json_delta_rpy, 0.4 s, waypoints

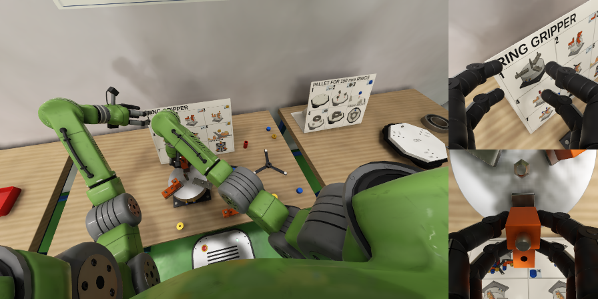R 469 96 140, -1 -1 -100, -1 100 -1, 22, tips 18 -18 145, 18 19 145, -18 19 145, -18 -19 145. L 638 228 300, 61 -47 -65, -61 -79 0, 45, tips 18 31 147, 18 -31 147, -18 -31 147, -18 31 147. Base. Camera 103 -13 742, 55 -12 -83, -21 -98 0

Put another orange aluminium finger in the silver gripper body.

{"right": {"position": {"x": -0.2, "y": -0.3, "z": -22.0}, "grip": 0.05, "thumb": {"thumb_x": 0.0, "thumb_y": 22.6, "thumb_z": -10.5}, "index": {"index_x": 0.0, "index_y": -32.5, "index_z": -16.0}, "middle": {"middle_x": 0.0, "middle_y": -31.5, "middle_z": -15.6}, "ring": {"ring_x": 0.0, "ring_y": 31.6, "ring_z": -15.6}}, "left": {"position": {"x": -0.1, "y": -0.6, "z": 0.0}, "rotation": {"roll": 0.1, "pitch": 0.0, "yaw": 0.0}, "thumb": {"thumb_x": 0.0, "thumb_y": 0.7, "thumb_z": 0.2}, "index": {"index_x": 0.0, "index_y": 0.1, "index_z": 0.1}, "middle": {"middle_x": 0.0, "middle_y": 0.1, "middle_z": 0.1}, "ring": {"ring_x": 0.0, "ring_y": -0.1, "ring_z": 0.1}}, "base": {"forward": 0.2, "left": 0.0, "turn_left": 0.0}}
